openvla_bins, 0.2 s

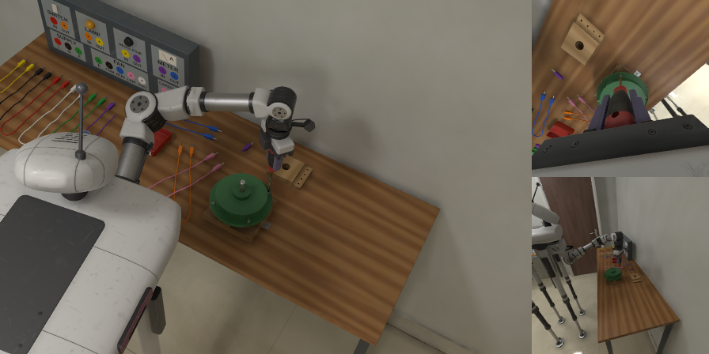R 21 -45 1765, -9 62 78, 41 73 -54, 32. Base. Camera 1569, 8 -62 -78

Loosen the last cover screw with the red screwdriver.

128 130 130 125 154 160 0 128 128 128
